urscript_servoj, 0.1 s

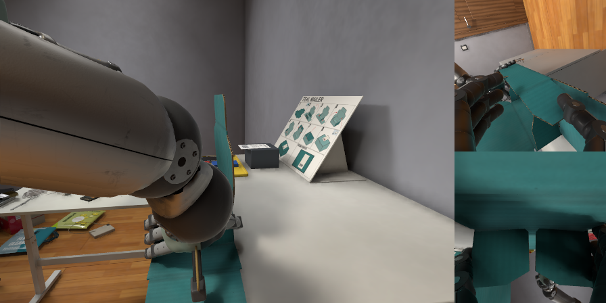R joints 78 52 -103 96 -31 29 -47, 527 -98 31, -2 80 -60, -99 -8 -7, 126, tips 0 -78 143, 23 82 142, 0 81 142, -23 79 142. L joints 74 72 -106 109 -20 37 25, 443 162 63, 2 -91 -42, 33 41 -85, 69, tips 0 44 145, 23 -42 147, 0 -42 147, -23 -42 147. Torso joints 736. Base. Camera 538 -509 269, 12 97 -22, 99 -12 -1
servoj([1.3573, 0.9077, -1.8026, 1.6683, -0.5333, 0.5119, -0.8230]) # right
rq_move(0) # right
set_thumb([0.000, -0.078, 0.143]) # right
set_index([0.023, 0.082, 0.142]) # right
set_middle([0.000, 0.081, 0.142]) # right
set_ring([-0.023, 0.079, 0.142]) # right
servoj([1.2889, 1.2555, -1.8468, 1.9086, -0.3478, 0.6479, 0.4422]) # left
rq_move(116) # left
set_thumb([0.000, 0.044, 0.145]) # left
set_index([0.023, -0.042, 0.147]) # left
set_middle([0.000, -0.042, 0.147]) # left
set_ring([-0.023, -0.042, 0.147]) # left
set_torso([0.736])
set_base([0.000, 0.000, 0.0000])

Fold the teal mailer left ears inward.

servoj([1.3557, 0.9083, -1.8035, 1.6709, -0.5302, 0.5057, -0.8284]) # right
set_thumb([0.000, -0.055, 0.150]) # right
set_index([0.023, 0.055, 0.151]) # right
set_middle([0.000, 0.077, 0.144]) # right
set_ring([-0.023, 0.065, 0.148]) # right
servoj([1.2854, 1.1849, -1.8201, 1.8477, -0.3454, 0.6459, 0.4728]) # left
rq_move(115) # left
set_base([0.000, 0.000, 0.0003])
